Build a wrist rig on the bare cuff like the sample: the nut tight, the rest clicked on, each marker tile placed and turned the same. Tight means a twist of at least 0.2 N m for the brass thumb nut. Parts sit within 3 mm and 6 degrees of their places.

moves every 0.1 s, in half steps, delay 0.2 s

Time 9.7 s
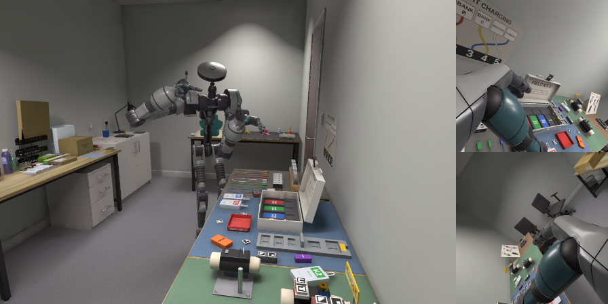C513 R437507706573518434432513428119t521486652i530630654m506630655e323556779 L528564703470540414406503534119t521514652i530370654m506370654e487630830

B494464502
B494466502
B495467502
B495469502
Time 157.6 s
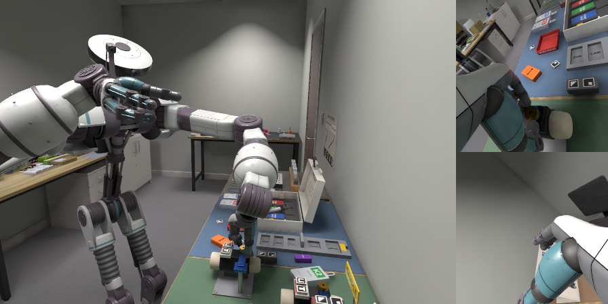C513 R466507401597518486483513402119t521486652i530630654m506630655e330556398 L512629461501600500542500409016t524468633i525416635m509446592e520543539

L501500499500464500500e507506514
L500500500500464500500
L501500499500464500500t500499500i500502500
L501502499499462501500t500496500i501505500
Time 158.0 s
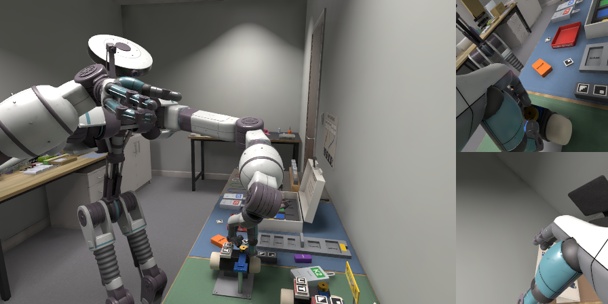C513 R466507401597518486483513402119t521486652i530630654m506630655e330556398 L512629461501600501564500423016t524467633i525416635m509446592e521545542

L501500499499466501500t500496500e510506522
L500500500499478501500t500496500i501505500
Lt500502500i500502500
Lt501496497i501506497m500500499
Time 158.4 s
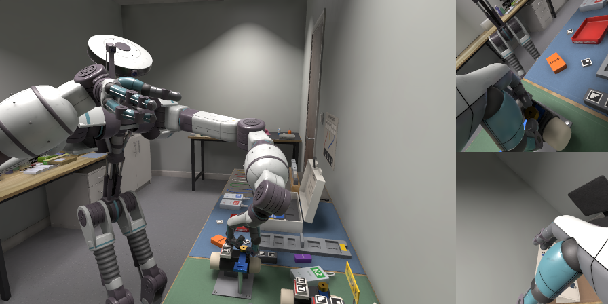C513 R466507401597518486483513402119t521486652i530630654m506630655e330556398 L512629461501600501580500440011t524465634i526421636m509446592e523546546

L500500500t502489494i502511494m500500496
Lt503483493i503515492
Lm500500496
Lt502483494i502516493m500500496
Lt502485495i502515494m500500496
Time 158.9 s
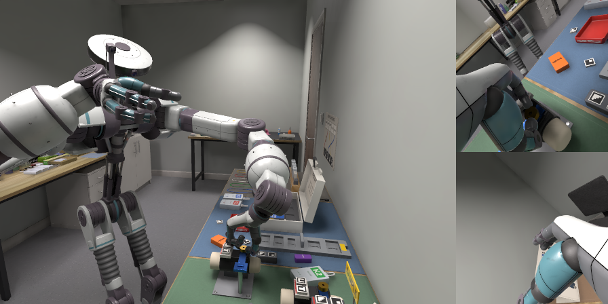C513 R466507401597518486483513402119t521486652i530630654m506630655e330556398 L512629461501600500580500440009t524463632i527423634m509446589e523547546

Lt502483493i503516492m500500496
Lm500500496
Lm500500496
Lm500500497
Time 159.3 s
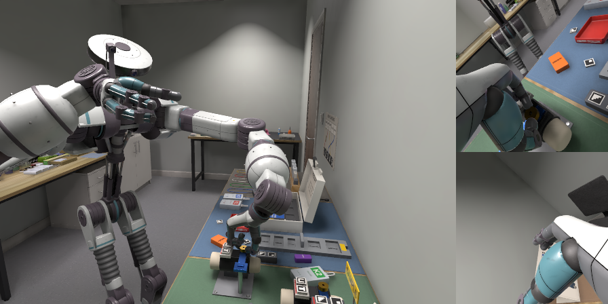C513 R466507401597518486483513402119t521486652i530630654m506630655e330556398 L512629461501600500580500440008t524463633i526423635m509446583e523546546

L500500500500502500500m500499498
L500500500500514500500
L500502503500528500500
L500502503501536501500
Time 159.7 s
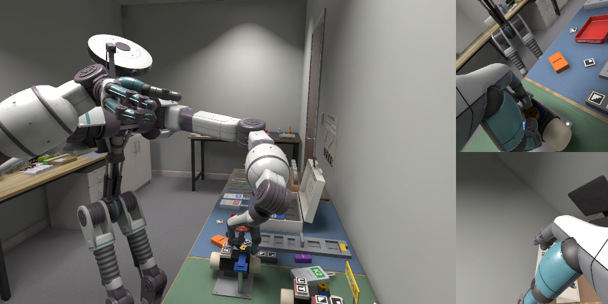C513 R466507401597518486483513402119t521486652i530630654m506630655e330556398 L512629461501600500579499438009t524463633i526423635m509445580e523546546

L500500503501538501500e490488478
L500500503500536500500
L500500503501536499500
L502502504501536499500
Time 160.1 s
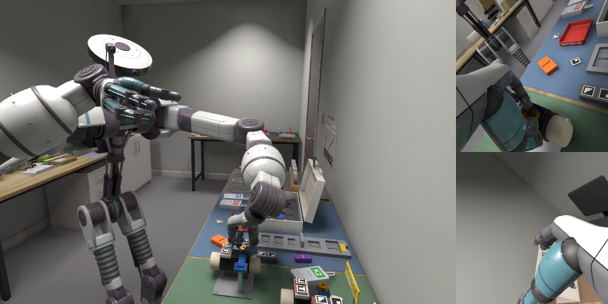C513 R466507401597518486483513402119t521486652i530630654m506630655e330556398 L512629461500600500559500419008t526462633i526423635m509445579e521545542

L502502504500536500500
L502502504500524500500e498488493
hold
hold
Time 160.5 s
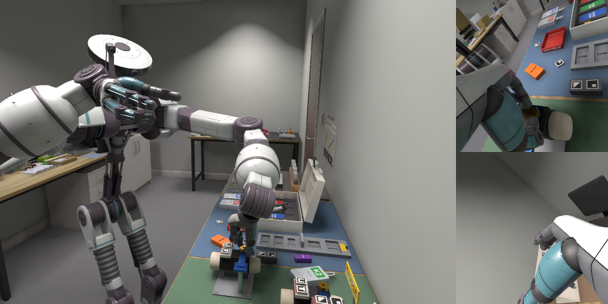C513 R466507401597518486483513402119t521486652i530630654m506630655e330556398 L512629461500600500540500409008t527463633i526423635m509445579e520543539

hold
Lt499479490i504521488m500499499
Lt500478489i505522487
Lt499477489
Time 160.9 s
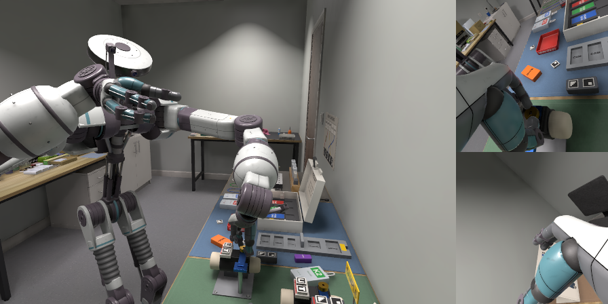C513 R466507401597518486483513402119t521486652i530630654m506630655e330556398 L512629461501600500539500408008t527463633i528423635m509445579e520542539

L501502501
L499502501500510500500
L499502501500518500500
L499502501500524500500
